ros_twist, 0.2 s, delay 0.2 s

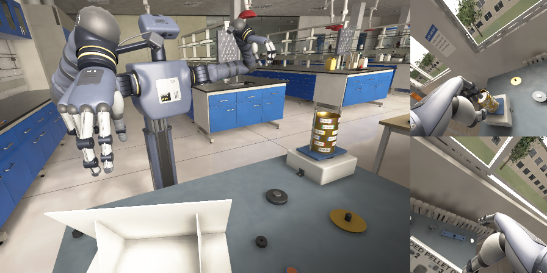R 702 -399 432, 0 0 -100, 87 -50 0, 96, tips 15 -12 123, 24 105 124, 6 106 125, -10 40 66, -21 39 59. L 420 344 526, 26 5 -97, -94 -21 -26, 24, tips 15 -27 124, 21 -66 126, 4 -66 125, -13 -67 122, -27 -69 109. Base. Camera 1054 -453 574, -76 53 -38, 59 80 -5

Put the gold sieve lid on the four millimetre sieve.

right_twist: {linear: {x: 0.001, y: 0.002, z: -0.001}, angular: {x: 0.00, y: 0.00, z: 0.00}}
right_gripper: {position: 0.096}
right_thumb: {thumb_x: 0.000, thumb_y: 0.000, thumb_z: 0.000}
right_index: {index_x: 0.000, index_y: 0.000, index_z: 0.000}
right_middle: {middle_x: 0.000, middle_y: 0.000, middle_z: 0.000}
right_ring: {ring_x: 0.000, ring_y: 0.000, ring_z: 0.000}
right_little: {little_x: 0.000, little_y: 0.000, little_z: 0.000}
left_twist: {linear: {x: -0.001, y: 0.001, z: -0.002}, angular: {x: 0.00, y: 0.00, z: 0.00}}
left_gripper: {position: 0.024}
left_thumb: {thumb_x: 0.000, thumb_y: 0.000, thumb_z: 0.000}
left_index: {index_x: 0.000, index_y: 0.000, index_z: 0.000}
left_middle: {middle_x: 0.000, middle_y: 0.000, middle_z: 0.000}
left_ring: {ring_x: 0.000, ring_y: 0.000, ring_z: 0.000}
left_little: {little_x: 0.000, little_y: 0.000, little_z: 0.000}
cmd_vel: {linear: {x: 0.034, y: 0.002}, angular: {z: 0.52}}
